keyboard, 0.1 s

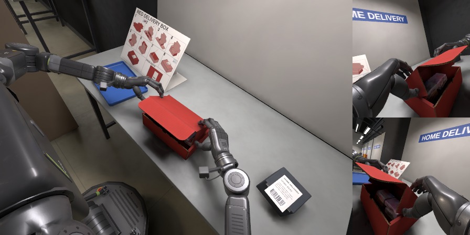R 146 511 341, -38 67 63, 15 -63 76, 60, tips 15 10 125, 21 84 126, 4 85 126, -12 85 122, -28 88 109. L -34 509 499, 68 67 -30, -73 63 -25, 47, tips 15 -17 125, 21 -79 126, 4 -79 126, -13 -74 123, -28 -76 110. Base. Camera 635, 9 78 62, 99 -11 0

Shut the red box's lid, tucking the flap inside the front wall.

R> d5 r4 s4 j1 z34 thumb -1 -7 -1 index -1 6 0 middle 0 5 0 ring 0 3 0 little -1 4 -2 L> a6 r6 w5 q1 j1 z41 thumb -1 3 -1 index 0 -5 -1 middle 0 -4 -1 ring 1 1 0 little 0 -4 -2
